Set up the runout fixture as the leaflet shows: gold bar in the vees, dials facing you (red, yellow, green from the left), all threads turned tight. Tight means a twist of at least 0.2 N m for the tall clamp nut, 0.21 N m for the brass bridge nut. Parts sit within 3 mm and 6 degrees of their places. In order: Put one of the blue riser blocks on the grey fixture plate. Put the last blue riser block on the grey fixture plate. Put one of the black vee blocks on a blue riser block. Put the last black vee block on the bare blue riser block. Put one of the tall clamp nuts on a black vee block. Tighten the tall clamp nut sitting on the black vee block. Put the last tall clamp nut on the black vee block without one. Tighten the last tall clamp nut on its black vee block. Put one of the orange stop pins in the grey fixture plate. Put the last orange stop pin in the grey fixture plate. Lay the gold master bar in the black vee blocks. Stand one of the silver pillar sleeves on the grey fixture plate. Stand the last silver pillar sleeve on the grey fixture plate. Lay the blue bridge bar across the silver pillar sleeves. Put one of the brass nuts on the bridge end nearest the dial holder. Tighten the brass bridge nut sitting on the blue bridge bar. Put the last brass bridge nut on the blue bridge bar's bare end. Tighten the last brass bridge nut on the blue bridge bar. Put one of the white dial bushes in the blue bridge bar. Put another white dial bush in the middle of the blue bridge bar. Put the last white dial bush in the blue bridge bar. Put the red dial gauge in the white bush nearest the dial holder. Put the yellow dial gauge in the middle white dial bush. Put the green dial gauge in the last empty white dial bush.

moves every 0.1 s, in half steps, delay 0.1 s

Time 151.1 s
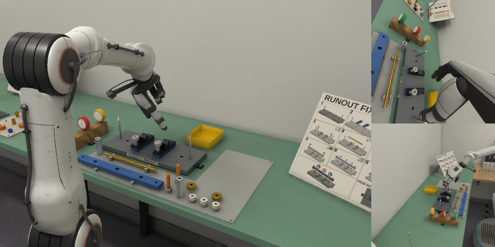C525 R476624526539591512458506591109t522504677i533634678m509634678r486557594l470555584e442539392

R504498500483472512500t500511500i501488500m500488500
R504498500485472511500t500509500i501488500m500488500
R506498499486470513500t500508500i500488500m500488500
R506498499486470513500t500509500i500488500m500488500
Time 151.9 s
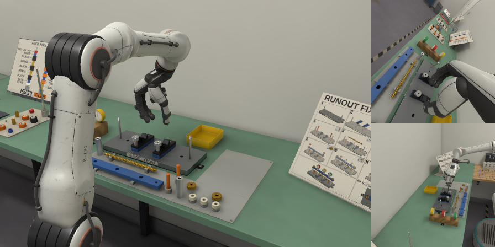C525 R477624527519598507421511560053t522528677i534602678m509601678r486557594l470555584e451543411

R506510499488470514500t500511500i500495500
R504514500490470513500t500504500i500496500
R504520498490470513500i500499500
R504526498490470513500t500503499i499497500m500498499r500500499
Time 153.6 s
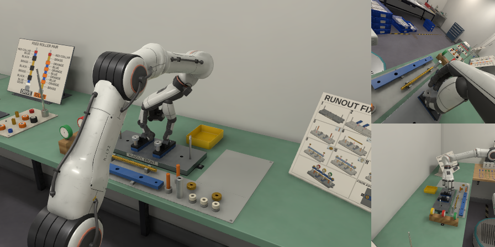C525 R478642527499600499401500517031t522540677i533593678m509593677r486557594l470555584e466558436

R498520496
R501512497
R501504497
hold
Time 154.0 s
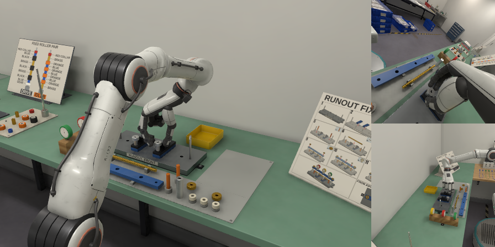C525 R477647527499600499402499517031t522540677i533593678m509593677r486557594l470555584e466559436

R499498498
Rt500504500i500497500m500498501
Rt500506500i500495500m500496501
Rt500506500i500495500m500495500
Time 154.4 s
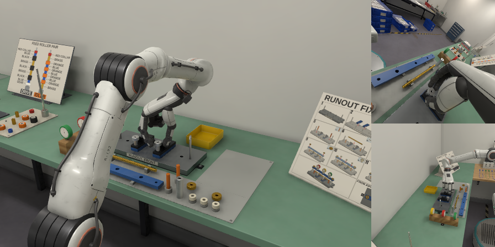C525 R477647527499600500402499517028t522542677i533591678m509592678r486557594l470555584e466559436

Rt499506500i500494500m500494500
Rt499506500i500499500m500494500
Rt500501499m500498499
Rt501507497i499495498m500498498r500500499
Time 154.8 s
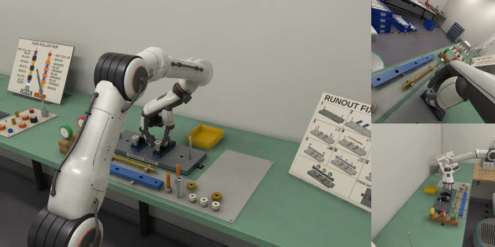C525 R477647527499600500402499517019t521547678i534588679m509586679r486557594l470555584e466559436

Rt501512496i499492498m500496497r500500496l501501496
Rm500495498
Rr500500496l501501496
Rr500500496l501501496
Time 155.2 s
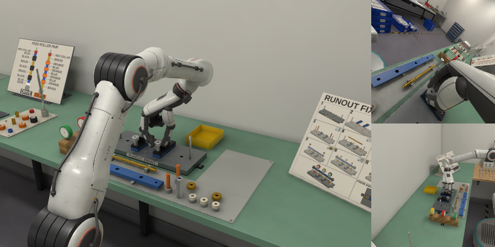C525 R477647527499600499402499517018t522548677i534587678m509586678r486557590l470556581e466559436

Rr500500496
Rr500501496l500501497
Rr500501496l500501497
hold
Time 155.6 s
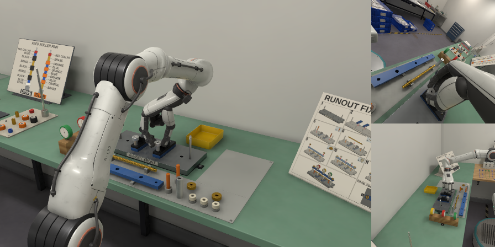C525 R477647527499600499402499517018t522548677i534587678m509586678r486557585l470557576e466559436

Rr499501496l500501497
R501496497
hold
Rr500502498l500501499
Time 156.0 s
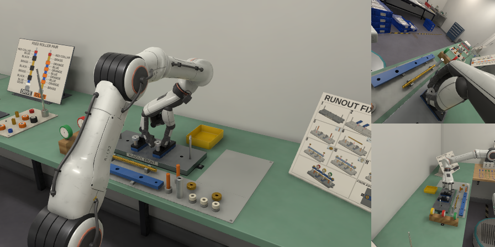C525 R477647527499600499402499517018t522548677i534587678m509586678r486558581l469559573e466559436

hold
hold
Rr499502499
R499498498
hold
R499500498
hold
R501500497
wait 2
R501500497500512500500
R501500497500524500500t501512497i499493498
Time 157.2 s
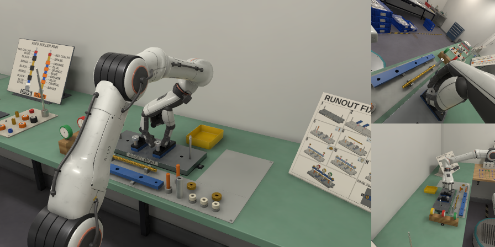C525 R477647527499600500402499517018t522548677i534587678m509586678r485561579l469560572e466559436

R500500496500532500500t501513497i499492498m500494498
R498500496502536499500t502515496i498491497
R499500498502536499500m499493497
R501500497502536499500t503516495
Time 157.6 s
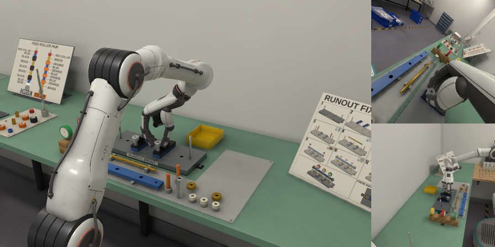C525 R477647526499600499408500539017t520548677i534586678m509586678r485561579l469560572e464554431

R500500496502536499500
R500500496502536499500
R499498498502530499500
R499496498502524499500
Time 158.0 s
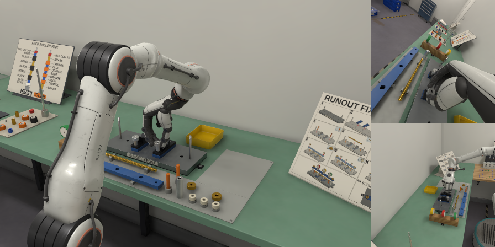C525 R477647526499600499422500563017t521548677i534587678m508586677r485561579l469560572e461550424

R499494498
R499490498502504499500
hold
hold
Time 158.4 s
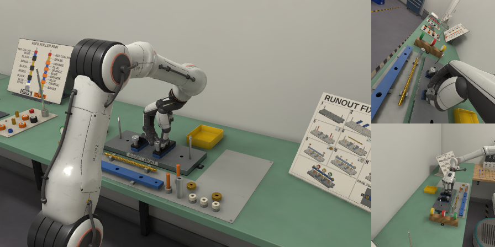C525 R477647526499600499430500571017t521548677i534587678m508586677r485561579l469560572e459548421

R499498498500500500500
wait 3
Rt503513496i499492498m500495498
Rt501505499i499497499m500498499
Rt500499500i500501500m500501500
Rt500499500
Rt500499500i500502500m500502500
Rt500499500i500502500m500502500r501500500l499500500
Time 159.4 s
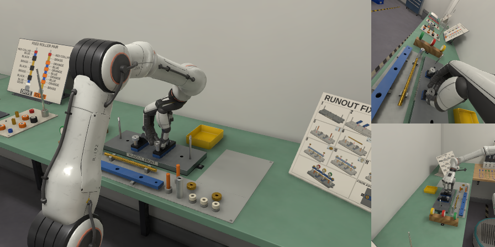C525 R477647526499600499430500572021t521545677i534588678m508587678r485561579l469560572e459548421

R501498497t500496500i500504500m500504500r501500501l499500501
Rt501494500i500504500m500504500r501499502l500499502
Rt501496500r500497509l501498504
Rr499498506l502497508
R498498496r500496506l501498505
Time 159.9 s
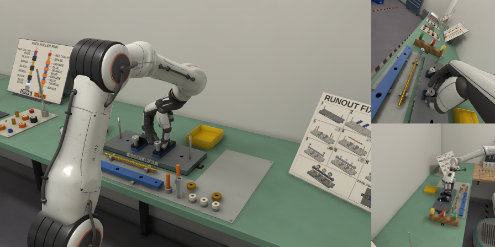C525 R477647526499600499430500572031t521540677i534593678m508592678r487559583l468558574e459548421

R491496499500498500500r500497505
R480494504502494499500r500498504l501500502
R467496505502492499500r500500503
R460498502500492500500r500501502l501500502
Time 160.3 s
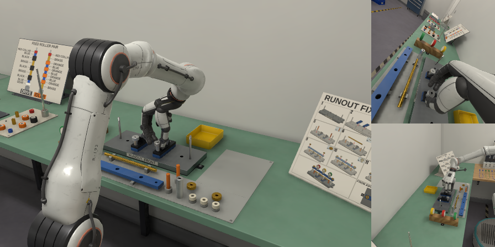C525 R475646527499600500429500570032t521539677i534593678m508592678r486555591l469556580e459548421

R461498510500494500500t501506499m501501500r500501502l500500503
R470498526500494500500t500509498
R490498537500492500500t497511498r500501501l500499502
R513498540502492499500t494510498
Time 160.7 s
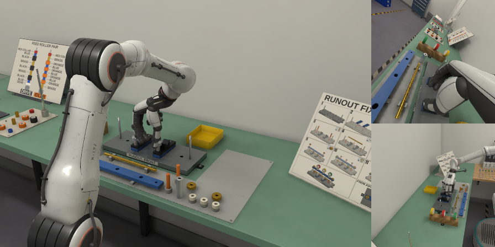C525 R468646528500600499426500567039t525533678i534593678m509593678r486556593l470556583e457548422

R533496527503492501500t490507498
R544496507501492502500t492499499
R539500484502492499500t496495500
R527502467502494499500t498493501
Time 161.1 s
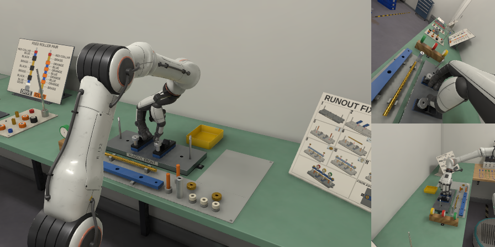C525 R472646535499600499422500562023t520548674i534593678m509593678r486557594l469555585e461552429

R506500458500494500500t501493502
R486500458498494501500t504493503
R468500470498494501500t507497502
R458498488500494500500t508501501
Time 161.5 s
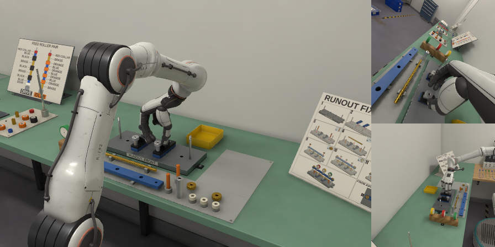C525 R475646529500600500419500558032t513539676i534593678m509593678r486557594l469555585e461550425

R461498510498494501500t507506500
R469498529498492501500t504510499
R488500538501492502500t500512498
R508498540503492501500t494511497
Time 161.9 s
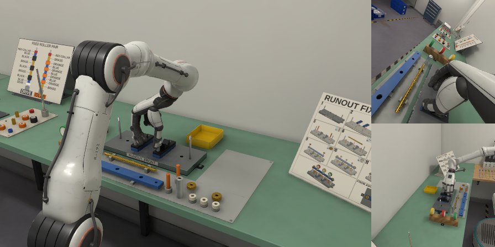C525 R467647528500600499416500554038t529534678i534593678m509593678r486557594l469555585e458550426

R531496528502492499500
R543494508500492500500t489499500
R539498484500492500500t493494501
R531502465502492499500t494489502
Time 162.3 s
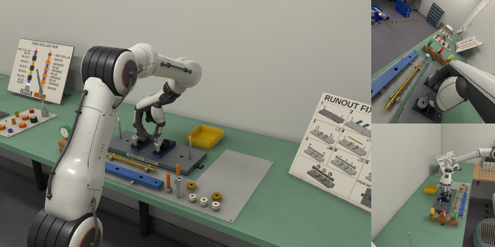C525 R471646534499600499413500549020t523552674i534593678m509593678r486557594l469555585e462554432

R510504457500494500500t500487503
R490504456498494501500t504487503
R470502469498494501500t508494502
R458500488500494500500t509500501
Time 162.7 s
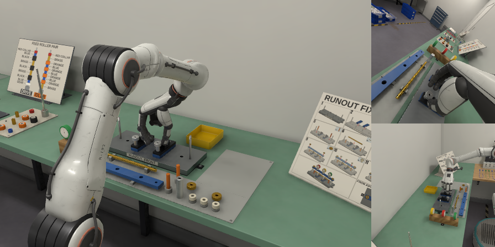C525 R474647527499600500410500544036t514536676i534593678m509593678r486557594l469555585e462552428

R460498508500494500500t506505500
R468498527498492501500t504509499
R490498537498492501500t499513498
R508498540500492500500t493513498
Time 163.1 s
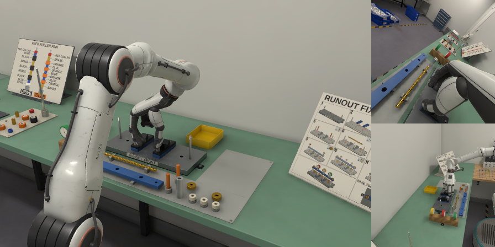C525 R467647527500600499408500540041t530531678i534593678m509593678r486557594l469555585e460552429

R530496529503492501500t491509499
R544492516504492498500t483503500
R543500488502492499500t487494501
R533504466502492499500t488485503
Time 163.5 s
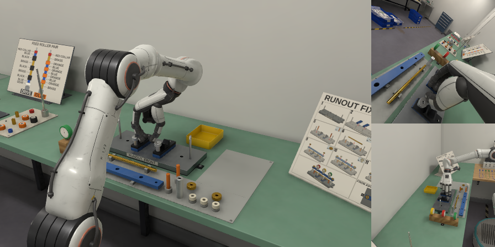C525 R470646533499600499407499536016t527556673i534593678m509593678r486557594l469555585e463557435

R512504456500492500500t496483503
R489504455498492501500t503484504
R471502469498492501500t508492502
R460498487500494500500t510500501
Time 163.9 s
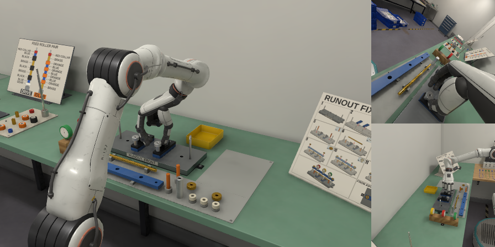C525 R474647526499600500405499530037t511535677i534593678m509593678r486557594l469555585e463554432

R460498508497494499500t507506500
R468498527498492501500t505512499
R486500539501492502500t499517498
R506498541501492502500t493519497
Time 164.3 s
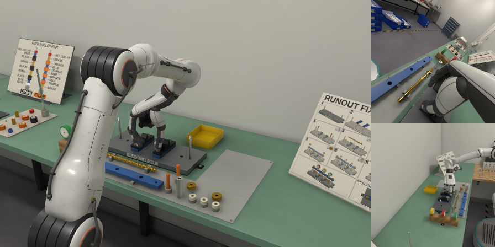C525 R468647525500600499404500526047t527525679i534593678m509593678r486557594l469555585e461554432

R529496531502492499500t490513498
R542492517504490498500t483504499
R543498488502490499500t484493501
R539506468502490499500t485487503
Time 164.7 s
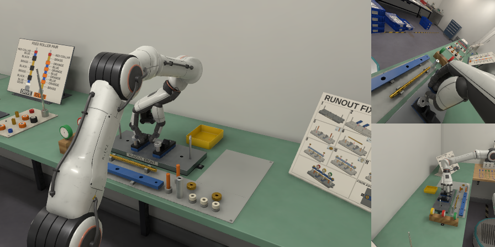C525 R470646532499600499402499521016t528556673i534593678m509593678r486557594l469555585e464559438

R531512465t492481504
R524514475t500482504
R513512486t504487503
Rt507498501
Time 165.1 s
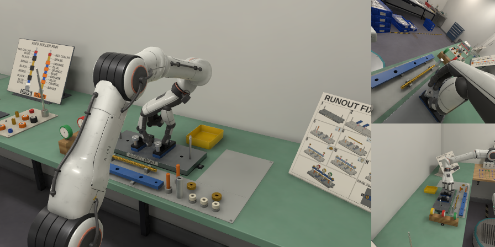C525 R477647527499600500401499517032t513540676i534593678m509593678r486557594l469555585e466559436

Rt507503500
R500496500
hold
R498498496t501501500
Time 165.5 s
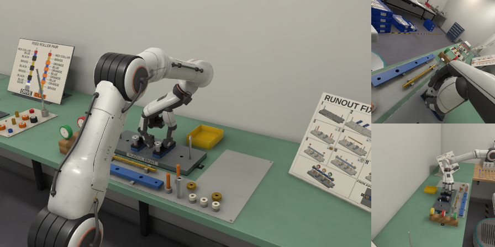C525 R477648527499600500401499517033t520539677i534593678m509593678r486557594l469555585e466559436

R484496487
R467492479
R457492481
R455496491t500503500
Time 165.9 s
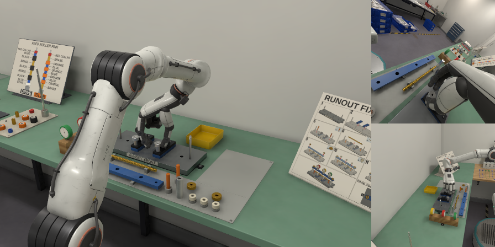C525 R474647524499600500402499517034t521538677i534593678m509593678r486557594l469555585e464556434

R460498513
R468498533t497509499
R491500541t494507498
R514500544t488505498
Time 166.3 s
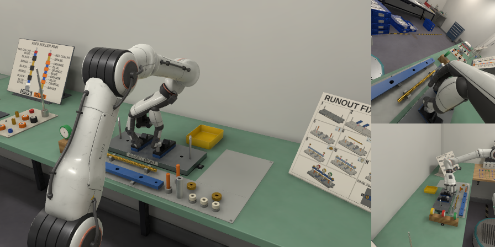C525 R466647526499600499402500518033t531539677i534593678m509593678r486557594l469555585e461555434

R533498527t492498500
R544494507t496495501
R539498485t500495501
R530502468t502495501
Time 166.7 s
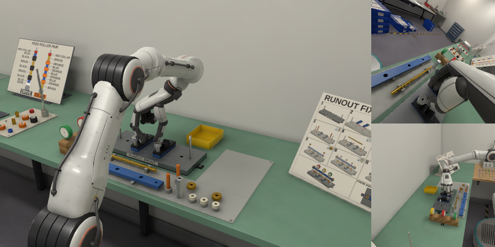C525 R470646532499600499401499517027t518545676i534593678m509593677r486557594l469555585e464560439

R508502457t504496501
R486500456t506498501
R468498470t505502500
R457498490t504505499
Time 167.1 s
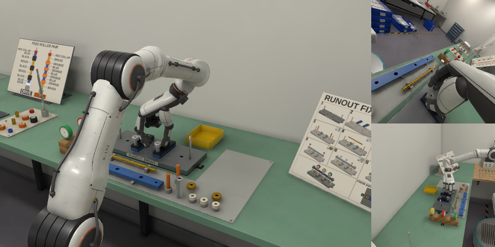C525 R474647526499600500401499517036t518536677i534593678m509593678r486557594l469555585e464556434

R458498514t501506499
R468498531t498508498
R489500541t494508499
R512498545t490505499
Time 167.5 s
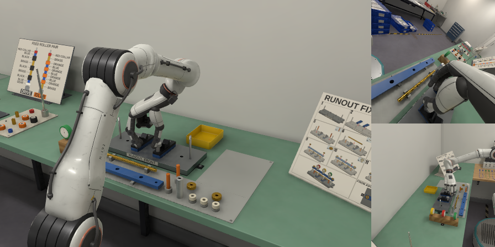C525 R466647526499600499402500518033t531539677i534593678m509593678r486557594l469555585e461555434

R532496530t489498500
R543496508t493494501
R541496485t497493501
R533502466t500494501
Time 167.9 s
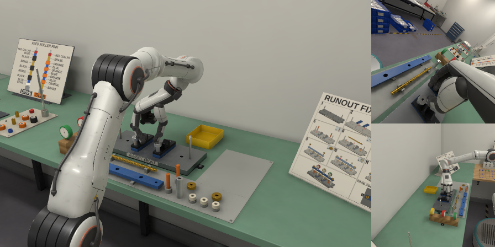C525 R471646532499600499401499517026t518545675i534593678m509593678r486557594l469555585e464560440

R522506469t502496501
R517506478t504498501
R509502490t503500501
R505500496t503501500
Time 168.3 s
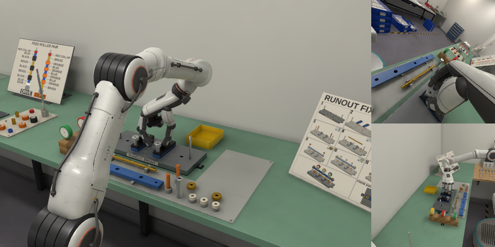C525 R477647527499600500401499517033t519539677i534593678m509593678r486557594l469555585e466559436

hold
hold
Rt500502500i500497500m500499501
Rt500505500i500494500m500496500
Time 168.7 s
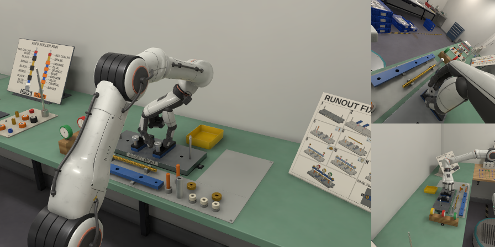C525 R477648527499600500401499517032t521540677i534593678m509593678r486557594l469555585e466559436

R499498498i500494500m500495500
Rt500505500i500494500m500494500
Rt500504500i500499499m500495500
Rt500504500m500495500
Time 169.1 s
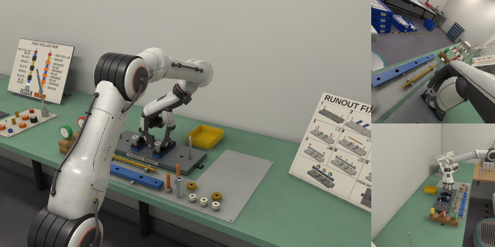C525 R477648527499600499401499517020t521545677i534587679m509587678r486557594l469555585e466559436

Rt501510497i499492498m499495498r500500499l501500499
Rt502521493i498486497m499490495r500500496l501501496
Rt502525491i497484496m499488494
R501498497500510500500r500500496l501501496
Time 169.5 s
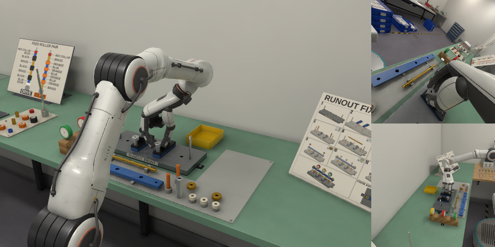C525 R477648527499600500401499517016t522548676i534585678m509585678r486557591l470556582e466559436

R501498497500520500500t502525491i497485495m499488495r500500496l501501497
R501498497500526500500t503527490i497484494m499487494r500500496l501501497
R501498497502528499500t504530489i497482494m500485494r499501496l500501497
R499498498501528497500t505533487i496481493m500484493r499501496l500500497
